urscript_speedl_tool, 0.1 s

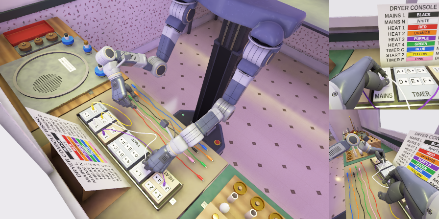R -83 745 629, 61 79 -5, -7 0 -100, 15, tips 15 26 125, 15 68 125, 6 43 74, -10 40 66, -22 39 60. L -26 834 391, -49 82 28, 51 1 86, 0, tips 15 -37 125, 16 -53 126, 6 -43 68, -10 -40 60, -21 -40 55. Base. Camera 920, 5 78 63, 100 -7 0

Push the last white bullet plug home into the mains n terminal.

speedl(in_tool([0.000, 0.000, 0.000, 0.00, 0.00, 0.00]), a=5) # right
rq_move(216) # right
set_thumb([0.000, 0.000, 0.000]) # right
set_index([0.000, 0.000, 0.000]) # right
set_middle([0.000, 0.000, 0.000]) # right
set_ring([0.000, 0.000, 0.000]) # right
set_little([0.000, 0.000, 0.000]) # right
speedl(in_tool([-0.011, 0.000, 0.016, 0.00, 0.00, 0.00]), a=5) # left
rq_move(255) # left
set_thumb([0.000, 0.000, 0.000]) # left
set_index([0.000, 0.000, 0.000]) # left
set_middle([0.000, 0.000, -0.011]) # left
set_ring([0.000, 0.000, 0.000]) # left
set_little([-0.010, -0.002, -0.008]) # left
set_base([0.000, 0.000, 0.00])
